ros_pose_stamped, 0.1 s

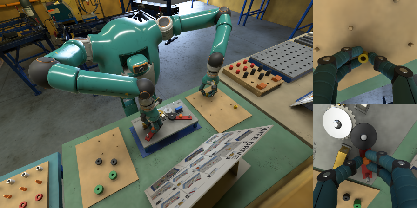R 462 -81 93, 4 1 -100, 88 47 4, 4, tips 0 -12 145, 12 9 146, -12 10 146. L 364 336 18, 0 0 -100, -54 -84 0, 8, tips 0 13 146, 12 -11 147, -12 -13 146. Base. Camera 809 -193 650, -62 26 -74, 46 89 -7
right_pose: {position: {x: 0.4616, y: -0.0809, z: 0.0927}, orientation: {x: 0.513, y: 0.858, z: 0.015, w: 0.013}}
right_gripper: {position: 0.0040}
right_thumb: {thumb_x: 0.0000, thumb_y: -0.0118, thumb_z: 0.1452}
right_index: {index_x: 0.0115, index_y: 0.0087, index_z: 0.1460}
right_middle: {middle_x: -0.0115, middle_y: 0.0098, middle_z: 0.1460}
left_pose: {position: {x: 0.3635, y: 0.3362, z: 0.0176}, orientation: {x: -0.959, y: 0.283, z: -0.001, w: 0.000}}
left_gripper: {position: 0.0080}
left_thumb: {thumb_x: 0.0000, thumb_y: 0.0130, thumb_z: 0.1456}
left_index: {index_x: 0.0115, index_y: -0.0115, index_z: 0.1466}
left_middle: {middle_x: -0.0115, middle_y: -0.0126, middle_z: 0.1456}
base: {forward: 0.0000, left: 0.0000, turn_left: 0.000}

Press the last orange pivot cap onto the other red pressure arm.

right_gripper: {position: 0.0000}
right_thumb: {thumb_x: 0.0000, thumb_y: -0.0118, thumb_z: 0.1442}
right_index: {index_x: 0.0115, index_y: 0.0088, index_z: 0.1470}
right_middle: {middle_x: -0.0115, middle_y: 0.0088, middle_z: 0.1460}
left_pose: {position: {x: 0.3634, y: 0.3340, z: 0.0426}, orientation: {x: -0.959, y: 0.283, z: 0.000, w: 0.000}}
left_gripper: {position: 0.0000}
left_thumb: {thumb_x: 0.0000, thumb_y: 0.0062, thumb_z: 0.1431}
left_index: {index_x: 0.0115, index_y: -0.0063, index_z: 0.1446}
left_middle: {middle_x: -0.0115, middle_y: -0.0071, middle_z: 0.1433}
base: {forward: 0.0001, left: 0.0000, turn_left: 0.000}
